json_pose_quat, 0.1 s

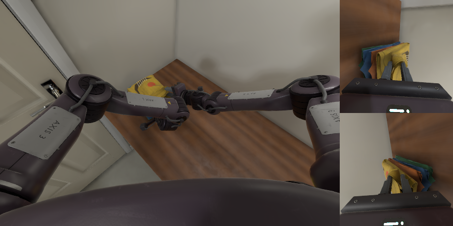R 636 -42 102, 67 57 -47, -39 -26 -88, 24. L 569 59 103, 79 40 -47, 39 25 88, 24. Base. Camera 126 -7 719, 52 -4 -85, -8 -100 0
{"right": {"position": [0.636, -0.042, 0.102], "rotation": [0.472, -0.768, 0.382, -0.204], "gripper": 0.024}, "left": {"position": [0.569, 0.059, 0.103], "rotation": [0.283, 0.431, 0.740, 0.432], "gripper": 0.024}, "base": [0.000, 0.000, 0.000]}

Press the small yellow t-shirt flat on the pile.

{"right": {"position": [0.632, -0.044, 0.103], "rotation": [0.466, -0.772, 0.386, -0.198]}, "left": {"position": [0.564, 0.057, 0.104], "rotation": [0.281, 0.432, 0.743, 0.427]}}
